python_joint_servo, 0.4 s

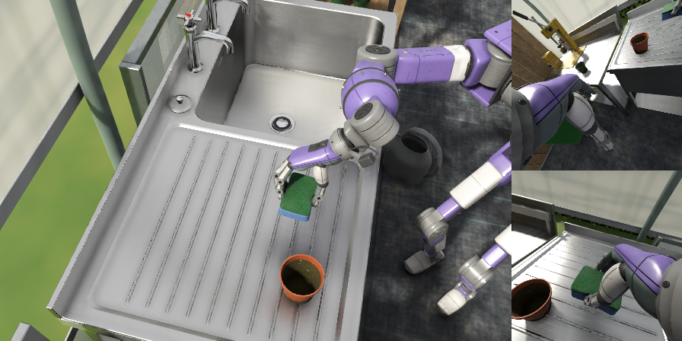R joints 125 29 -69 82 44 -93 96, 702 -145 426, 33 24 -92, 69 -72 6, 52, tips 16 12 125, 21 80 125, 4 80 126, -13 76 122. L joints 22 110 47 121 100 -81 45, 436 285 497, 0 0 -100, -100 0 0, 96, tips 15 12 123, 21 -106 124, 4 -106 125, -13 -107 122. Torso joints 324. Camera 1058 264 1283, -30 -49 -82, -86 52 1
right.servo_j([2.173, 0.506, -1.206, 1.423, 0.776, -1.622, 1.680])
right.gripper.move(0.052)
right.move_thumb(0.016, 0.012, 0.125)
right.move_index(0.021, 0.080, 0.125)
right.move_middle(0.004, 0.080, 0.126)
right.move_ring(-0.013, 0.076, 0.122)
left.servo_j([0.377, 1.912, 0.824, 2.107, 1.737, -1.411, 0.779])
left.gripper.move(0.096)
left.move_thumb(0.015, 0.012, 0.123)
left.move_index(0.021, -0.106, 0.124)
left.move_middle(0.004, -0.106, 0.125)
left.move_ring(-0.013, -0.107, 0.122)
torso.move(0.324)

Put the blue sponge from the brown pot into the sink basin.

right.servo_j([2.142, 0.821, -1.156, 1.708, 0.870, -1.640, 1.649])
right.gripper.move(0.037)
right.move_thumb(0.016, 0.016, 0.125)
right.move_index(0.021, 0.078, 0.125)
right.move_middle(0.004, 0.079, 0.125)
right.move_ring(-0.013, 0.075, 0.122)
left.servo_j([0.384, 1.918, 0.831, 2.099, 1.746, -1.418, 0.775])
torso.move(0.320)
